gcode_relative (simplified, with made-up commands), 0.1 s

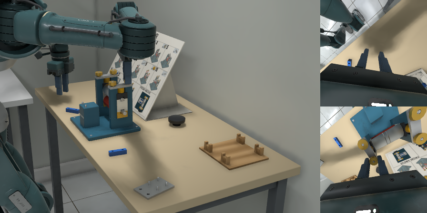R 390 -140 174, 1 -1 -100, 28 96 -1, 23. L 275 207 49, -1 0 -100, 77 64 -1, 30. Base. Camera -147 -1340 576, 45 82 -35, 88 -48 1

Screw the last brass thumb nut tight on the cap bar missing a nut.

T1 G91 G1 X-0.1 Y0.0 Z0.0 A0.0 B-0.4 C-12.6 S12.7
